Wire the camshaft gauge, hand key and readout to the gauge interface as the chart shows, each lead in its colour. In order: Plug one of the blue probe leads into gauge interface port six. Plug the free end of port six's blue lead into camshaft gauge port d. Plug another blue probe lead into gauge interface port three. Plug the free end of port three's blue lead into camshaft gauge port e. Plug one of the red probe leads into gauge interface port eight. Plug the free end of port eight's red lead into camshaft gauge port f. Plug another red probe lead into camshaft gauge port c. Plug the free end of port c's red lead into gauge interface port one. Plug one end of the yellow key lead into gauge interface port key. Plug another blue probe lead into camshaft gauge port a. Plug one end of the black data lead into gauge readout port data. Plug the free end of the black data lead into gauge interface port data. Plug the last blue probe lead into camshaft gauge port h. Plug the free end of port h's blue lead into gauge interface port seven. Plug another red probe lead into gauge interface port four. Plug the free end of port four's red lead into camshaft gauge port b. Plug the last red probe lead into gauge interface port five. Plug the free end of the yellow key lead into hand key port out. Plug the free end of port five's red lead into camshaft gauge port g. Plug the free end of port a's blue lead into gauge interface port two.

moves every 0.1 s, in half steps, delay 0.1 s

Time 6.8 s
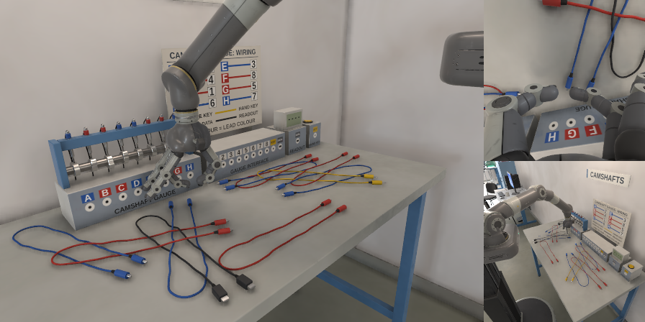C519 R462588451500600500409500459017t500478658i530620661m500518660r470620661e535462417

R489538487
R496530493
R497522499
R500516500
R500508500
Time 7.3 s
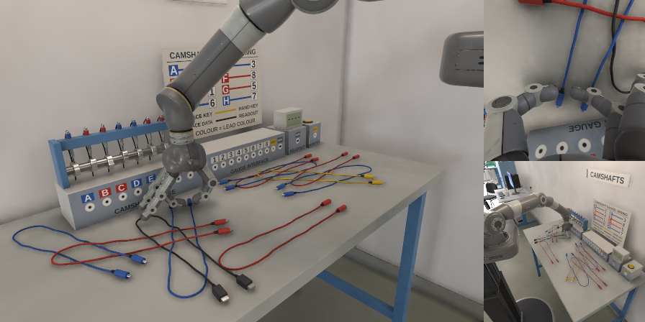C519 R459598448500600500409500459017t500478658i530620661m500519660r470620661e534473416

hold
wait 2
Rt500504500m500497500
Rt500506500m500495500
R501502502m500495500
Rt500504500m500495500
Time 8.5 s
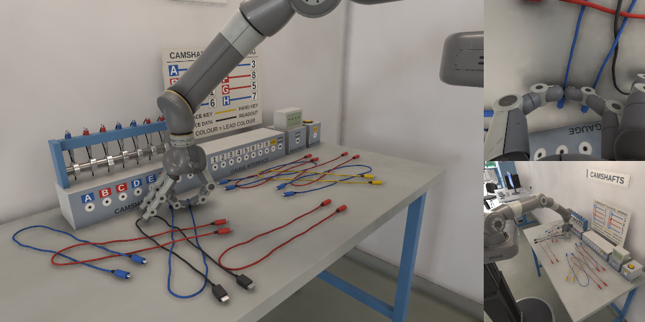C519 R459600448500600500409500459000t500486659i530620661m500510660r470620661e534474416

R503486501t500503496i500502498m500493495r500502498
R502478499t500505495i500498502m500489493r500498502
R500470500t500506496i500494504m500489493r500494504
R500470500t500507496i500493505m500488493r500493505
R500474500i500493505r500493505
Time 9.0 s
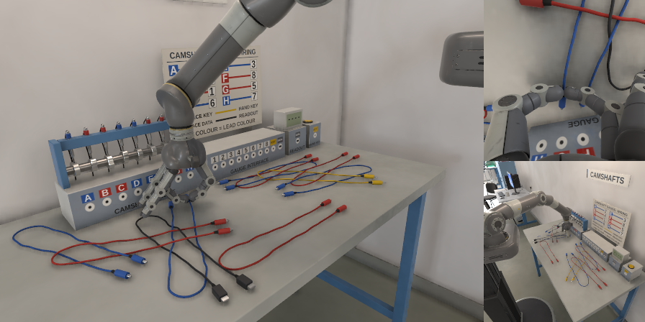C519 R459595447500600500409500459000t500486658i530616664m500509660r470616664e534469416

R500484500i500492505r500492505
Ri500492505r500492505
Ri500493504r500493504
Ri500493504r500493504
hold
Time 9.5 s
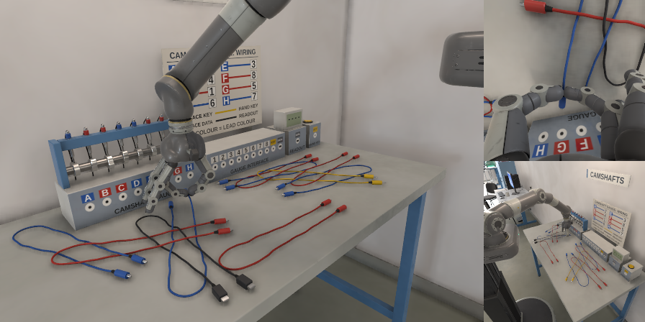C519 R459591447500600500409500459000t500486658i530605672m500509660r470605672e534466416

Ri500495502r500495502
hold
Ri500497501r500497501
R506484504i500496502r500496502e501482496
R515458512500498500500e503454497
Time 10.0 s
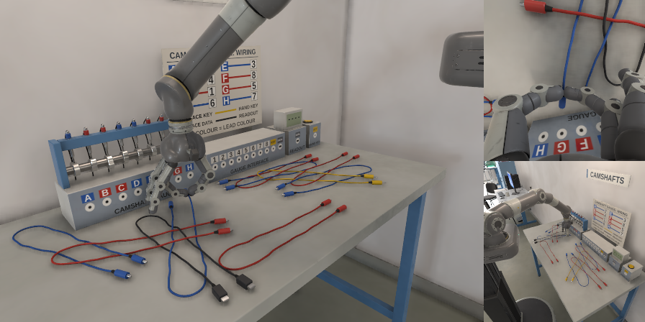C519 R459591447500600500409500459000t500486658i530598675m500509660r470598675e534466416

R535442522500496500500
R562442532500492500500
R583454539500488500500
R596472539500486500500
R600490540502486499500
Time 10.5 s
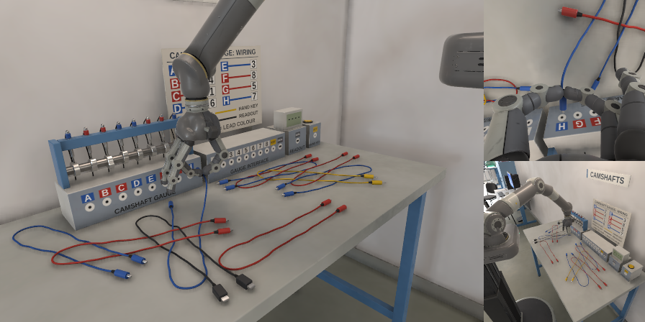C519 R469580453499600501411499455000t500486658i530594677m500508660r470594677e539445418

R599498542501486497500
R595502550501486497500
R589504563500486500500e534472545
R578506575500488500500e533488552
R567508585502488499500
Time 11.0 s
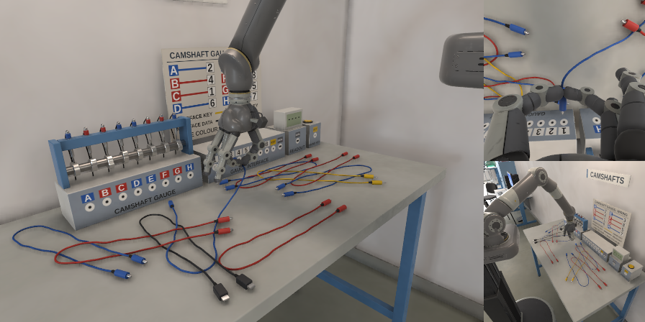C519 R498578468498600502419499442000t500486658i530594677m500508660r470594677e549432430

R556510591502486499500
R549510595500486500500
R544512597500488500500
R543518600503488501500
R532524588503488501500
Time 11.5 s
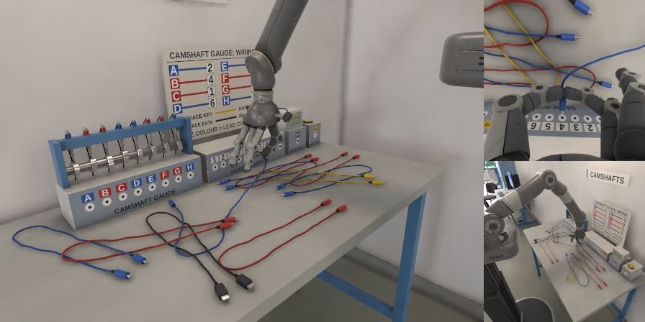C519 R513581493498600502426500432000t500486658i530594677m500508660r470594677e559435447

R518530570501492502500
R504532549501494502500
R495530529
R492520513
hold
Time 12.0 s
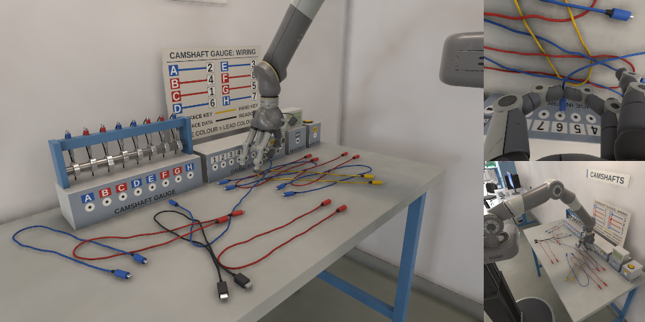C519 R517589510497600502432499427000t500486658i530594677m500508660r470594677e564447458

R500500500
hold
hold
hold
hold
R498502505
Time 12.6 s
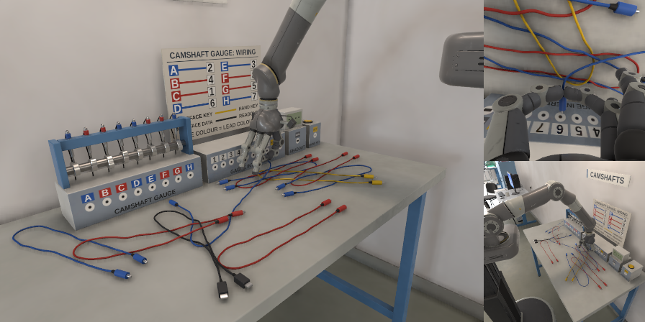C519 R517590510497600503432500427000t500486658i530594677m500508660r470594677e564448458

R494506508
R495508510
R495508510
R495508510
R492506509
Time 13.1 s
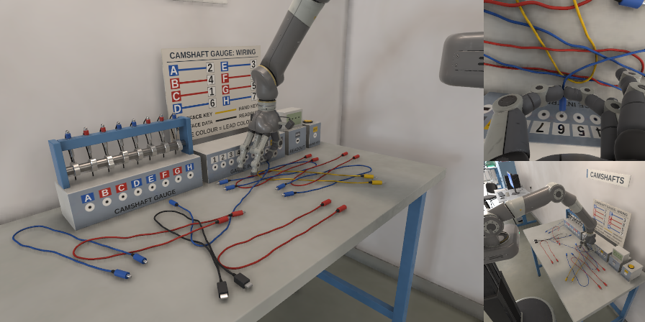C519 R516591512497600503432500427000t500486658i530594677m500508660r470594677e563451459

R492504509
R494502506
R496498506
R494496506
R495494504
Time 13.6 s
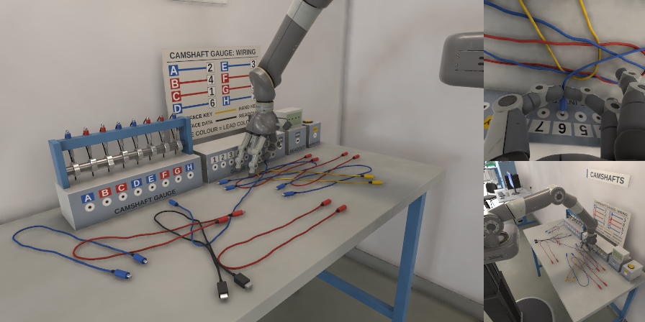C519 R514592514497600503432500427000t500486658i530594677m500508660r470594677e563454459

R494490500
R494484496t500508495m500490494
R494484496
R497490497
hold
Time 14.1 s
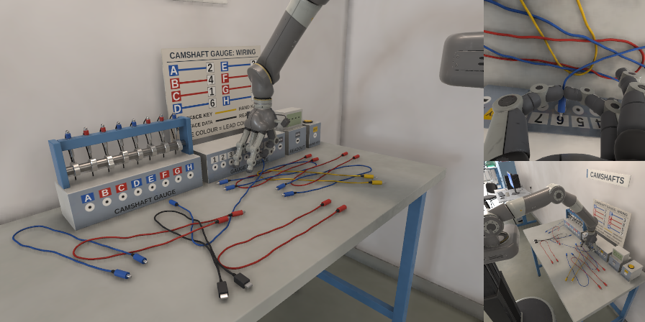C519 R512589514497600503432500427000t500486658i530594677m500508660r470594677e563452458

hold
hold
R504500494
R509502489
R511506490
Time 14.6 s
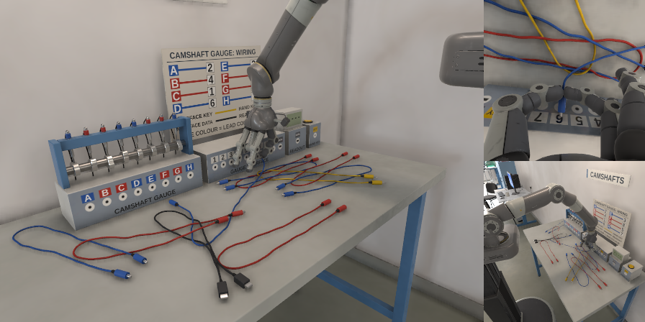C519 R512589514497600503432500427000t500486658i530594677m500508660r470594677e563451458

R511512494
R511516494
R509514495
R506508498
hold
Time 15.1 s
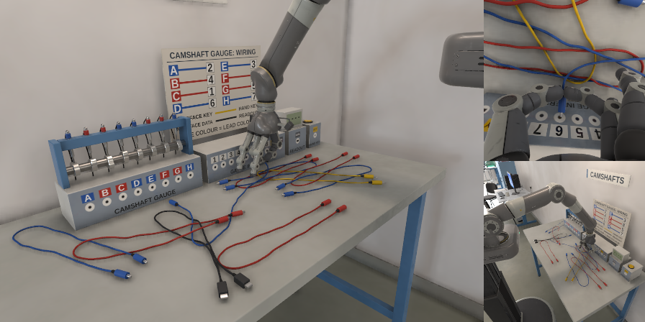C519 R515592512497600503432500427000t500486658i530594677m500508660r470594677e563451459

hold
hold
hold
hold
R497502503
R494506506
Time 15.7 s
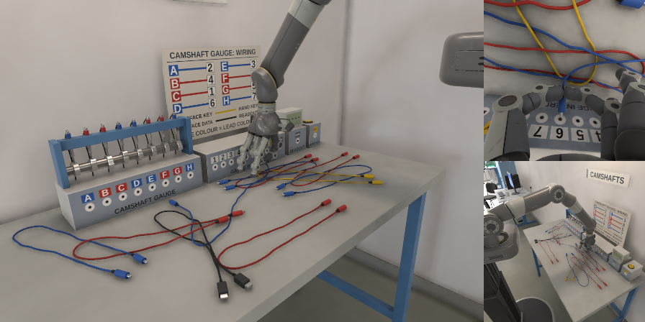C519 R516592511497600503432500427000t500486658i530594677m500508660r470594677e563452459

R492510509
R492510509
R494504508
R496500506
R494500506
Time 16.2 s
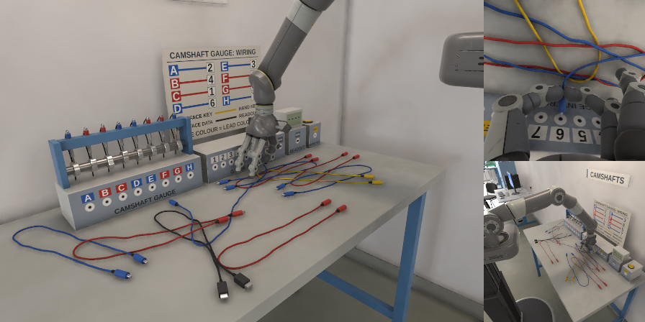C519 R514594514497600503432500427000t500486658i530594677m500508660r470594677e563455459

R494498506
R497494503
R498488501
R498482501
R496480499
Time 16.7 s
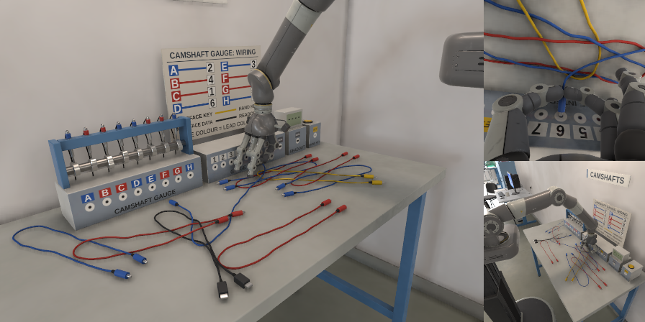C519 R513593514497600503432500427000t500486658i530594677m500508660r470594677e563456459

R496480499
R496480499e495484491
R496486501
hold
hold
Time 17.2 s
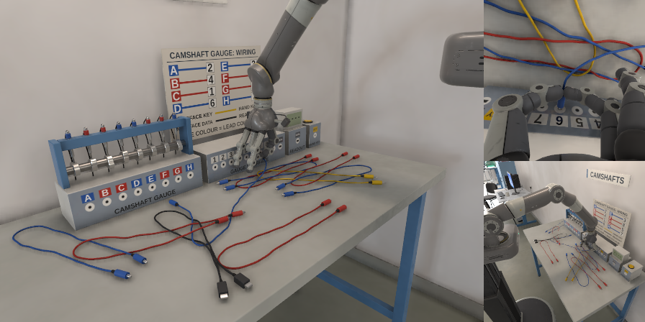C519 R513589514497600503432500427000t500486659i530594677m500508660r470594677e562452458

hold
R494496506
R491496510
R486498515
R483498518t500509494m500490495
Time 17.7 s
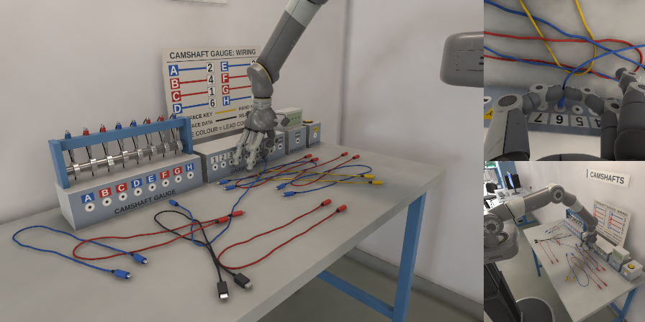C519 R512589514497600502431500427000t500486659i530594677m500508660r470594677e562453458

R481496519
R480492522t500508495m500489494
R479492520
R481492517
R485492511
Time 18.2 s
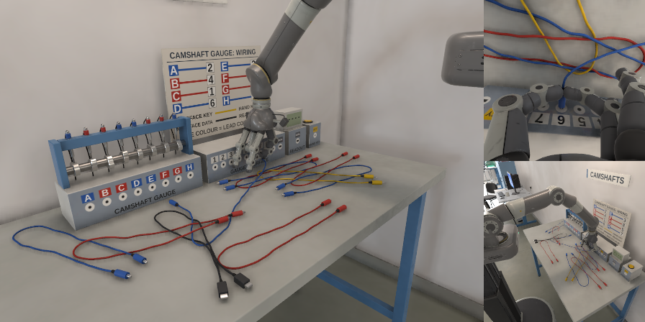C519 R512590515498600501431499428000t500486659i530594677m500508660r470594677e562456459

R489492506
R492494503
R496494499
hold
R498498501
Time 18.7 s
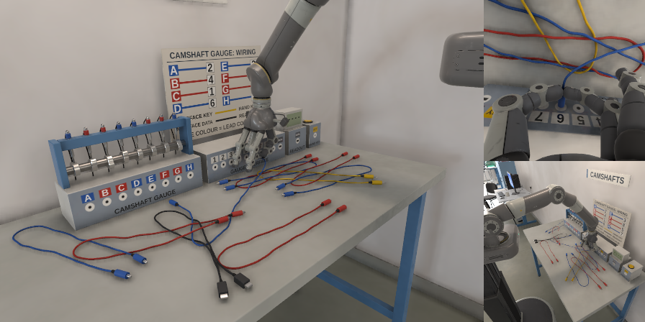C519 R512589515497600503431500427000t500485659i530594677m500508660r470594677e562453458

hold
hold
R494500502
R493500504
R487500511
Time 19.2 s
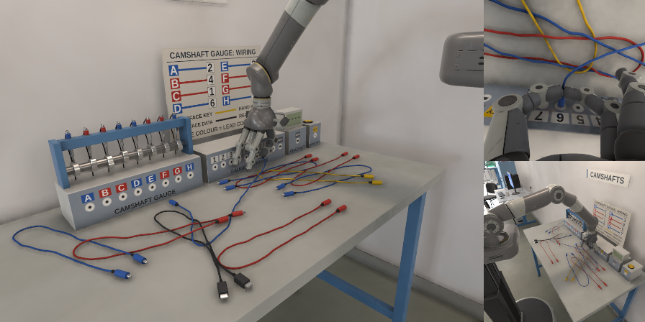C519 R512589515497600503431500427000t500485660i530594677m500508660r470594677e562453458

R481498517
R477496520
R476494523
hold
R479494520
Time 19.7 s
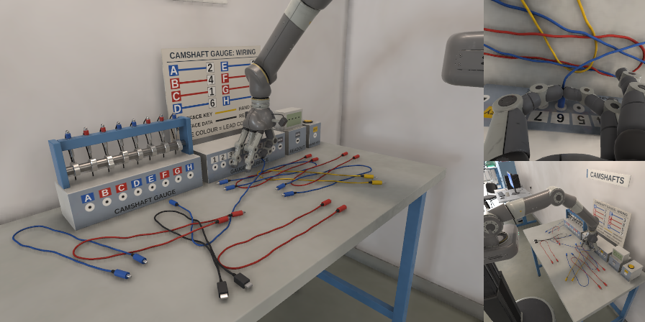C519 R511589515498600501431499428000t500485659i530594677m500508660r470594677e562457459

R486494513
R491494505
R496496501
R497496499
R497496499
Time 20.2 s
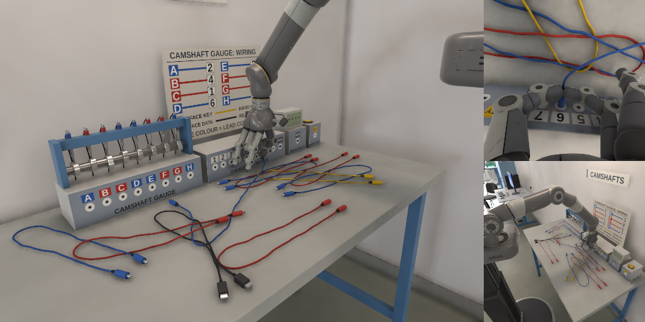C519 R511589515497600503431500427000t500485660i530594677m500508660r470594677e562454458

R497498499
hold
hold
hold
hold
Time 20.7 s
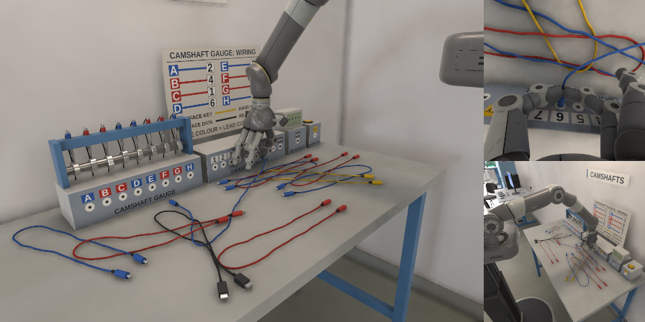C519 R511589515497600503432500427000t500485660i530594677m500507659r470594677e562453458

Rt500507496m500492496
R498500501t500502499m500497499
Rt500499500m500501500
R500498500t500498500m500502500
R500492500t500496500m500504500
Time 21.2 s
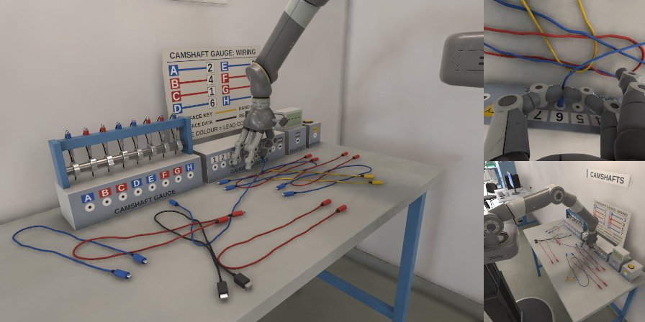C519 R511589515497600503432500427000t500485660i530594677m500507660r470594677e562454458

R504486499t500495500m500505500
R509474490t500493499i500515492m500508500r500515492
R520464478500502500500t500496498i500520488r500520488
R540460461500510500500t500499498i500521487r500521487
R562466447499520498500t500501499i500516489r500516489
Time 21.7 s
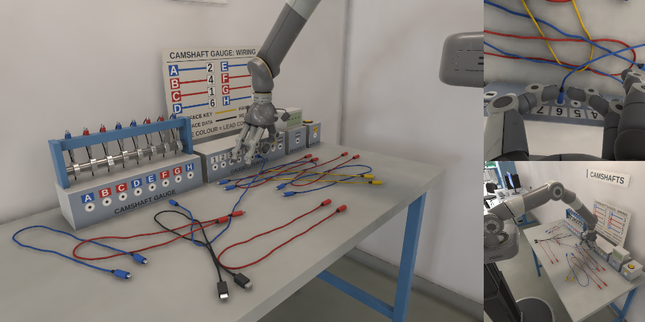C519 R513583513496600503431500427014t500479659i530606671m500515659r470606671e563446457

R580478449497536497500t500502500i500511492r500511492
R591488458497552497500i500507494r500507494e511444477
R597496467497558497500t500501500e513456483
R598500473495558498500e519464494
R599502475495558498500i500503497r500503497
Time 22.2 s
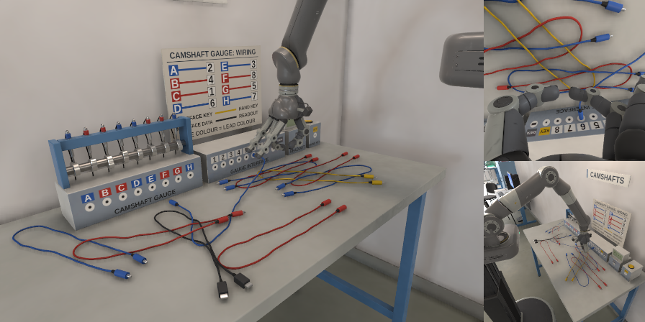C519 R535578500498600503409500458014t500480658i530622659m500517660r470622659e568428451

R597504475496556499500i500504496r500504496
R591504475497544499500
R583504476497530499500
R563504481497516499500
R544504485i500505496r500505496
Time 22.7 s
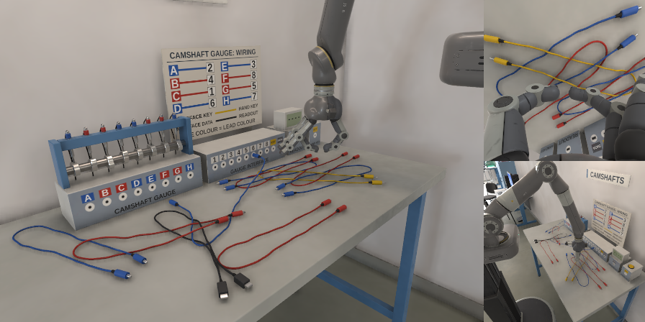C519 R560579494499600501400499502014t500480658i530622660m500517660r470622660e576420453

R523502492
Ri500503497r500503497
hold
Ri500499501r500499500
hold
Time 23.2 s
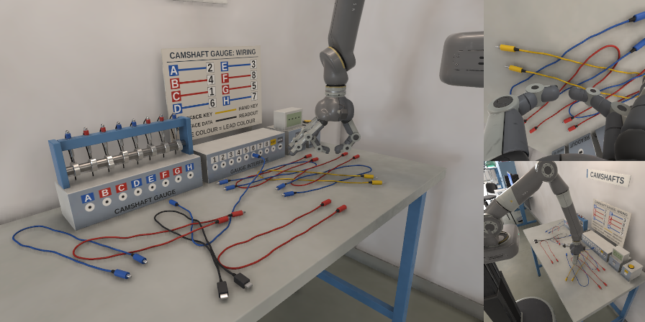C519 R566579492500600500400500504014t500480658i530625656m500517660r470625656e579419455

B500500501
Rr500501500 B503500506
Rr500500501 B507500516
Rr500500501 B511500528
R497500499 B514501538
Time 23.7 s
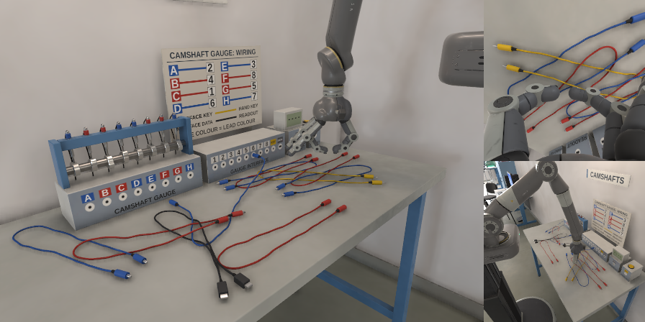C519 R563579491500600500400500502014t500480658i530624657m500517660r470626656e577419455

B518501548
Rr500501499 B522501555
R498500501 B525501563
B527502569
B529502574
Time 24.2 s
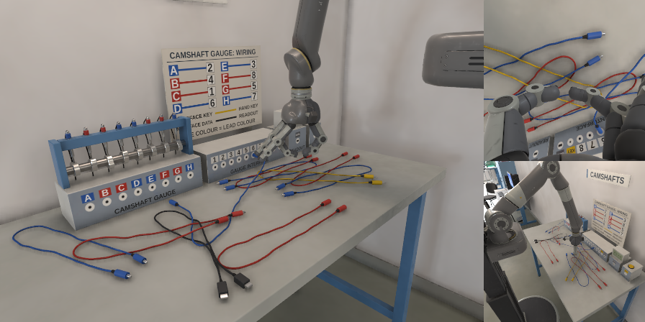C519 R540579486500600500401500486014t500480658i530624657m500517660r470623658e557419451

B531502576
B531502577
B530502578
R499500498 B529502575
B529502572
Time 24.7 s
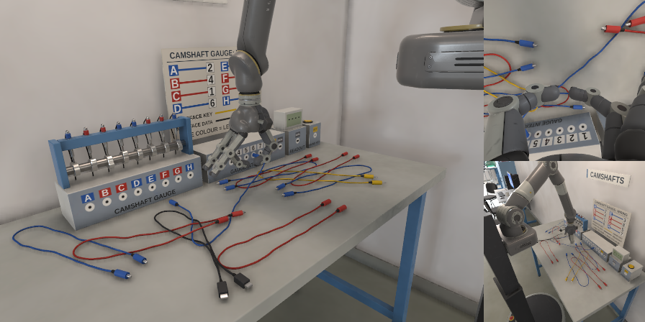C519 R500579465500600500411500455014t500480658i530624657m500517660r470623658e529419439

B527502567
B524502561
B521501553
R503498501 B517501543
B514501534
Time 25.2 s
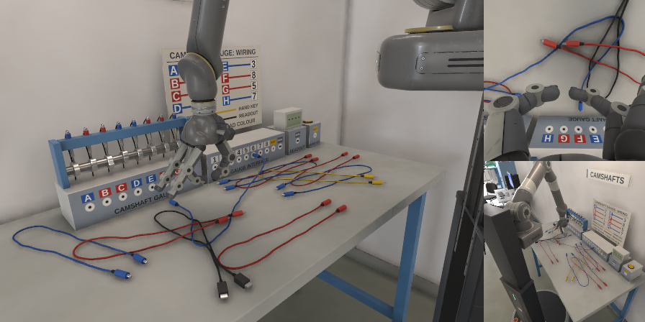C519 R474579440500600500424500435014t500480658i530624657m500517660r470623658e508419422

B510501525
B505501514
R503500501
hold
hold
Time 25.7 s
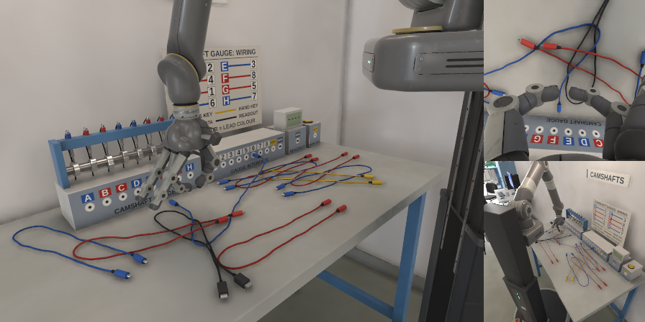C519 R467579431500600500430500429014t500480658i530624657m500517660r470623658e503419416

hold
hold
hold
R488500515
R473504532
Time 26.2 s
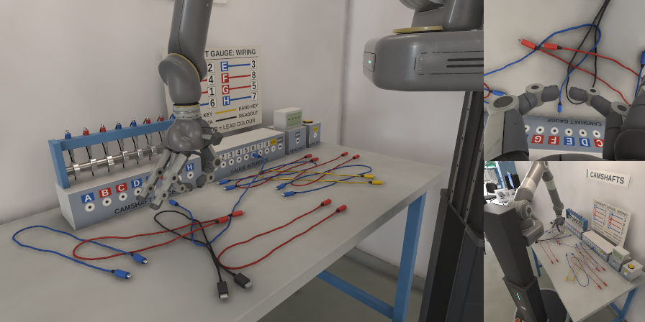C519 R467579431500600500430500429014t500480658i530624657m500517660r470623658e503419416

R456510551
R445514563
R444514564
R448514558
R459512546
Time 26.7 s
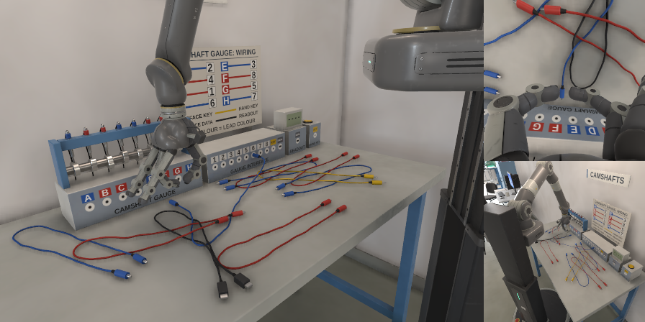C519 R457582443501600500430500429014t500480658i530624657m500517660r470623658e499427423

R471508533
R485502518
hold
hold
R506524492
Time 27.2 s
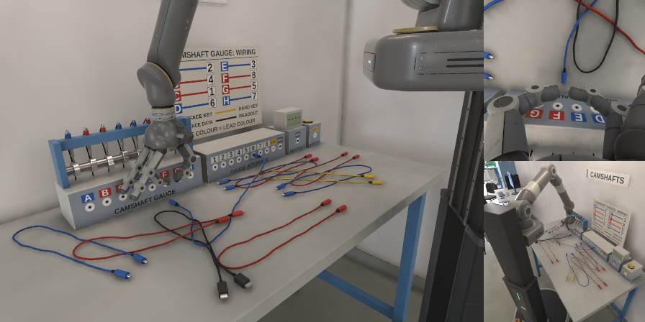C519 R449584453500600500430500429014t500480658i530624657m500517660r470623658e497433427

R512550485
R513556487500502500500
R509548489
R506536494
R503528497
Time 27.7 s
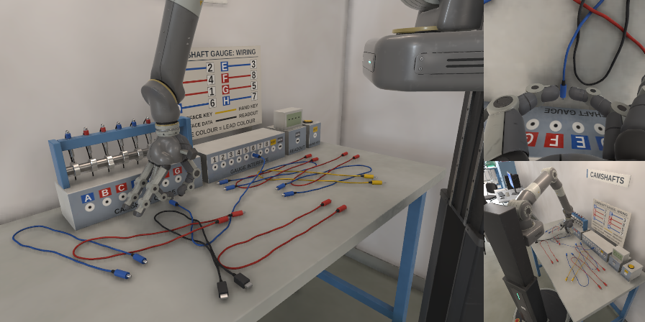C519 R451593450501600500429500430014t500480658i530624657m500517660r470623658e495440428

R502520499
R500514500
R500508500
hold
hold
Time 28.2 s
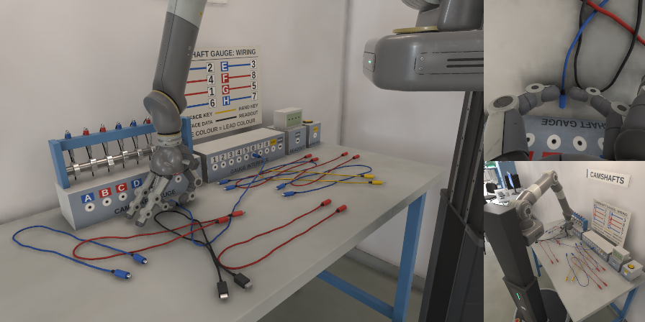C519 R451600449500600500429500430014t500480658i530624657m500517660r470623658e493444428

hold
Rt500505500m500496501
hold
R501502502t500505500m500495500
Rt500504500m500494500
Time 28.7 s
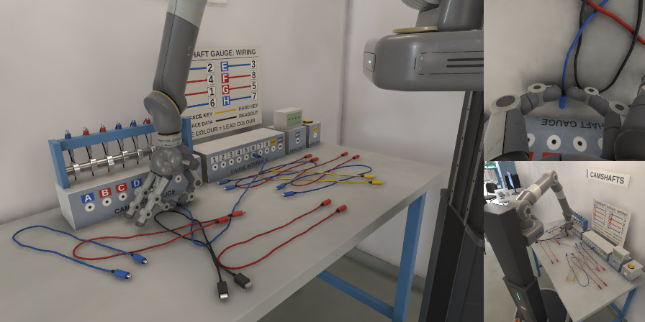C519 R451600449500600500429500430007t500484658i530624657m500514661r470623658e493444428

R500500500t500504500m500495500
Rt500504500m500495500
Rt500504500
R502496499t500501498i500499501m500496497r500501499
R500492500t500503497i500495504m500493495r500497502
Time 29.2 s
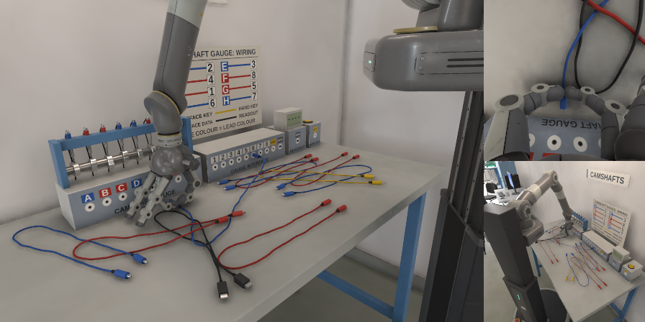C519 R451600450500600500429500430000t500488659i530624657m500509661r470623658e493444428

R500486500t500505496i500493506m500489493r500493506
R502478499i500492506r500491507e502484489
R500470500t500506496i500492506m500489494r500493505
R498470501i500492506r500494504
R500474500t500507496i500492505r500493504
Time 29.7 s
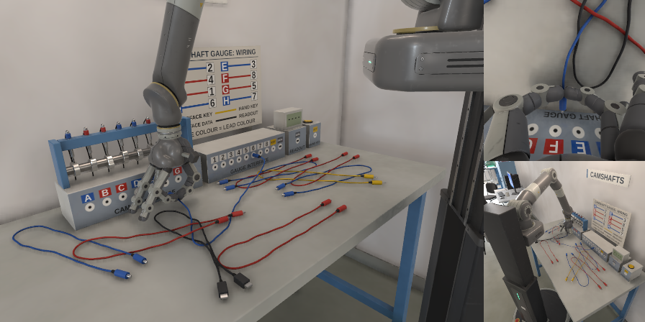C519 R451594449500600500429500430000t500487658i530614665m500508660r470612667e495440427

R500484500i500492505m500488493r500493505
Ri500492505r500492504
Ri500492505r500495503
R500500500i500492504r500499500
Rr500497502
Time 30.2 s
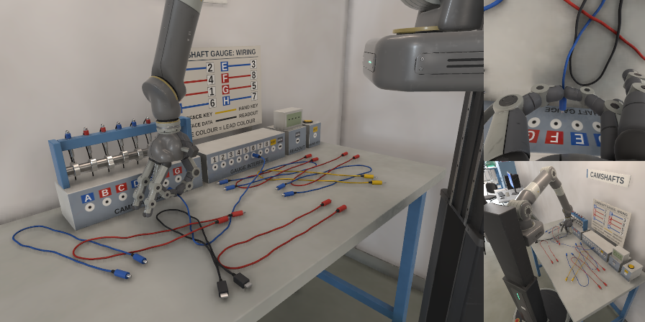C519 R451592449500600500429500430000t500487658i530602673m500508660r470602673e495437426

R494490496
R483470489i500496502r500497502
R468464475503498501500
R454476457503496503500r500501499
R450498452504496505500
